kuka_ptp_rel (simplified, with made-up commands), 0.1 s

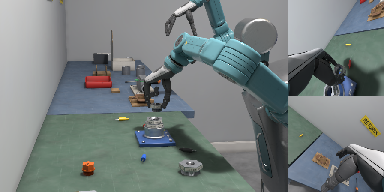R joints 170 60 -82 91 101 -115 33, 453 -360 307, 0 0 -100, 100 0 0, 96, tips 15 -12 123, 21 106 124, 4 106 125. L joints 152 40 -102 116 92 -70 61, 551 107 99, 0 -1 -100, -95 30 0, 21, tips 15 -21 124, 15 -70 125, 7 -45 65. Torso joints 76. Base. Camera 532 1425 397, 4 -98 -20, -100 -5 0

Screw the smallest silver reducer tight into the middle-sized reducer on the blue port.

R: PTP_REL {A1 0.01, A2 -0.05, A3 0.00, A4 -0.11, A5 -0.03, A6 -0.01, A7 -0.06}
L: PTP_REL {A1 -0.10, A2 1.83, A3 1.05, A4 -0.20, A5 -0.59, A6 -3.17, A7 1.18}
L: GRIP(5.6)
